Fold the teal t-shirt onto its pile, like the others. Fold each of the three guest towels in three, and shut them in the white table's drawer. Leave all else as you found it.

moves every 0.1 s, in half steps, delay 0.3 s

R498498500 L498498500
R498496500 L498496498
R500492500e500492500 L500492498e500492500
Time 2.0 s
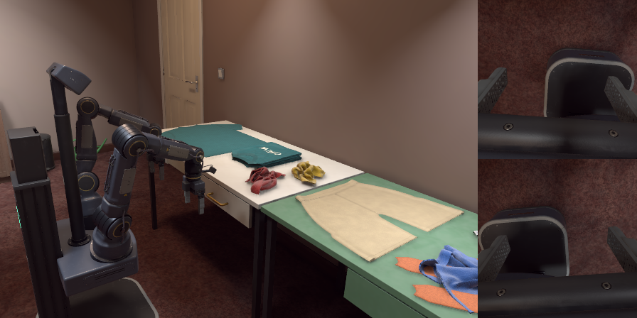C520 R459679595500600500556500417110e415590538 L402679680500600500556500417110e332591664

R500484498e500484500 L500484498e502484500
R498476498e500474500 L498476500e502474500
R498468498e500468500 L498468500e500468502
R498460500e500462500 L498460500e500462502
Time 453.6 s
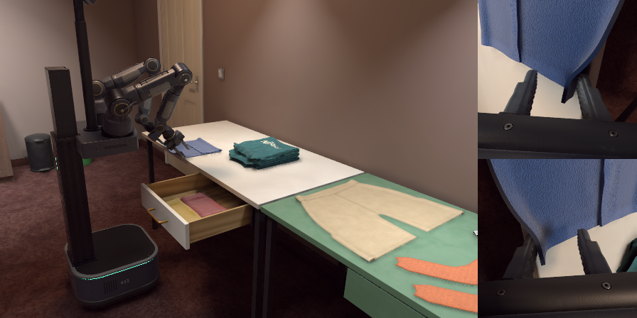C520 R428672755551579535565438544044e430557719 L395672803557572539440569460044e376556799

R498498500500500500492 L498500500500500500491
R496500498 L496502498
R494502496500500500483 L494504496500500500483
R494504496 L494504494
R494506496500500500477 L494504496500500500473
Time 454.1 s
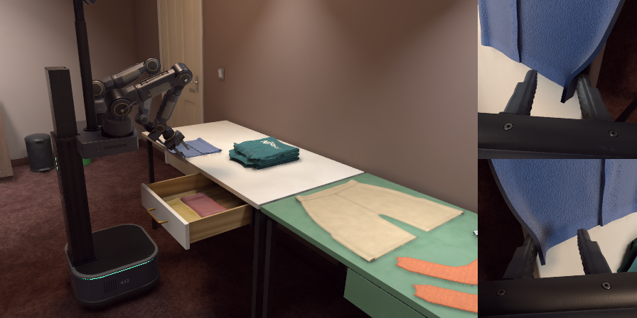C520 R427673755551579535565438544044e430557719 L395673803557572539440569460044e376556799

R492506496 L492504496
R492504496500500500492 L492504496500500498490
R492504496 L492506496
R494504496500500500495 L494506496500500500495
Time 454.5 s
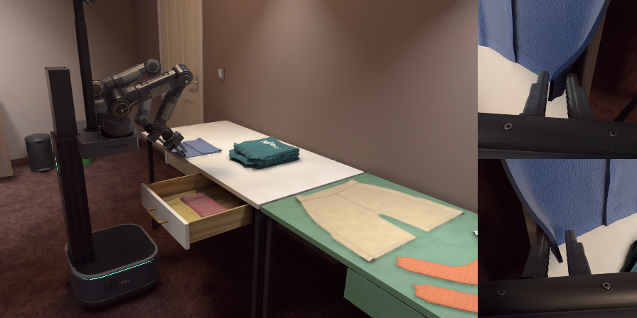C520 R427674754551579535565438544017e431559720 L394674803557572539440569460017e377557799

R494504496 L494504496
R494504496 L494504496
R494502496
hold
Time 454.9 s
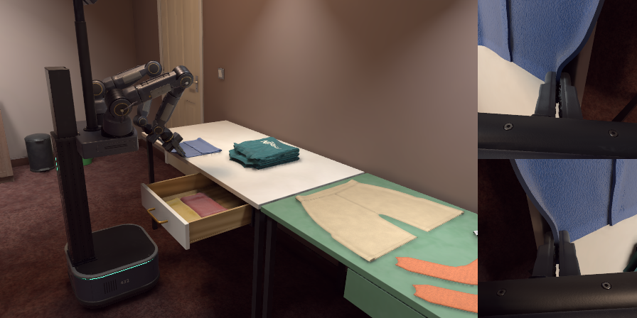C520 R425675753551579535565438544003e431560720 L393675802558572539441570460003e378560799

L498498498
hold
hold
Le506496478
Le513490452
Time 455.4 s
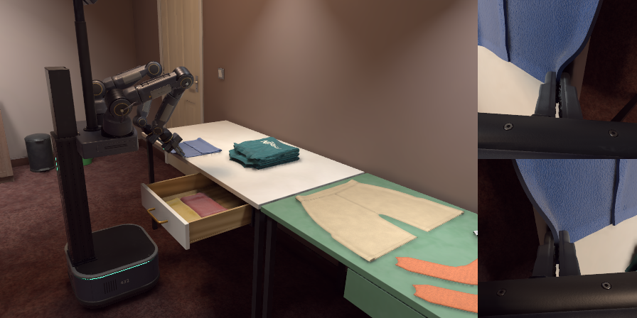C520 R425676753551579535565438544003e432561720 L393675801557572539441570460003e378561799

Le515490436
Le513492434
R502494502 L500494502498500502500e505484442
R508482506498500502500 L506482506494500506500e489460466
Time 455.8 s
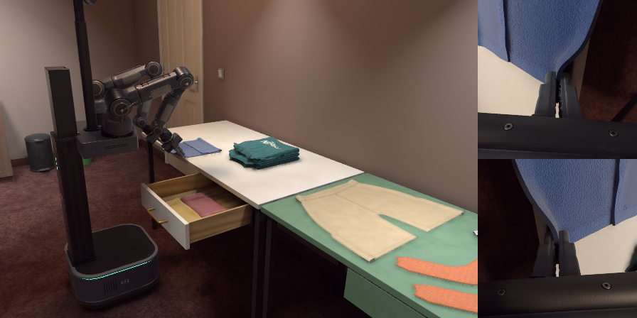C520 R425675753551579535565438544003e432561721 L393675801558572539440570460003e379560794

R512474510 L510474508492498510500e474442494
R514470514496500504500 L512472512490498514500e466436511
R518472516494500504500 L516472514490500514500e464440515
R522472516494500506500 L520472514490500514500e464446515
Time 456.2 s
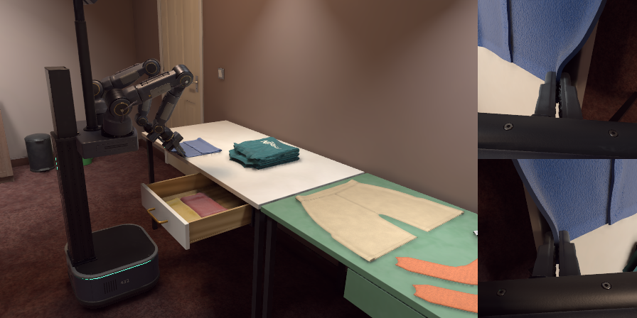C520 R427673754550580534566440545003e430557719 L394672802554576537438565457003e378552782

R524474516494500510500 L522476516490500514500e466454511
R528474517492500512500 L526474520490500514500
R530476519490500514500 L528474521490500514500
R532476523488500514500 L532476523488500516500
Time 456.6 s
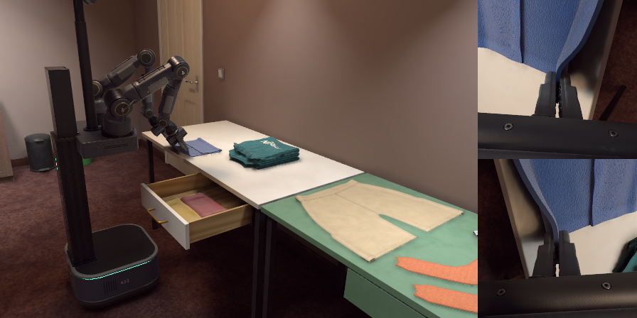C520 R432667757546584531569445547003e425546717 L399667805545584531431555452003e371540785

R530482521488500514500 L532482521490500514500
R522490520492500512500 L526490520492500512500
R516500512492502512500e423488583 L520494516492500510500
R518502512492502512500e388500624 L520496514492500508500
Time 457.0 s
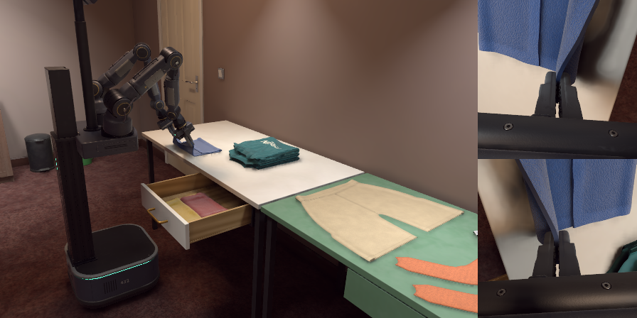C520 R438663761537589524574455551003e418538719 L405662810537590525426544449003e367534785

R520500518494500510500e367532644 L520498516494500508500
R522494518494500508500e372556630 L520500516494500510500
R524490520494500506500e419554581 L518502514492500512500
R526496516492500510500e467552549 L524504516490500512500
